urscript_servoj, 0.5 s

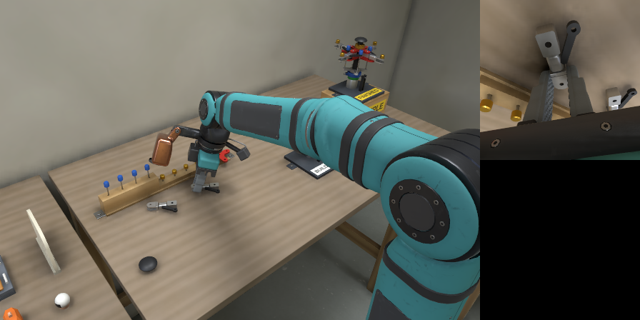R joints 10 -3 113 16 63 -71, 637 -48 868, 16 22 -96, -81 58 0, 17. Camera 0 378 1499, 60 -54 -59, -66 -76 2
servoj([0.1791, -0.0481, 1.9794, 0.2834, 1.0981, -1.2457])
rq_move(215)

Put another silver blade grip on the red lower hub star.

servoj([0.1833, -0.0874, 1.8560, 0.2565, 1.2292, -1.0700])
rq_move(254)
